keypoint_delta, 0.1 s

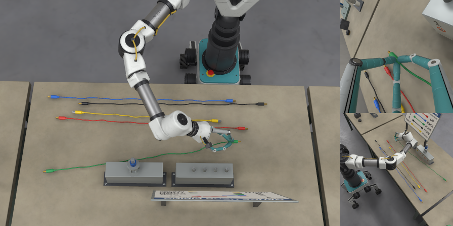R 273 1627 653, 77 64 3, -64 77 -1, 3, tips 0 -7 198, 7 5 199, -6 5 199. Base. Camera 1703, 2 90 43, 100 -2 0

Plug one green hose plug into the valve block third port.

R478492529497495437490506448t500514495i482489491m518488491 B500500500
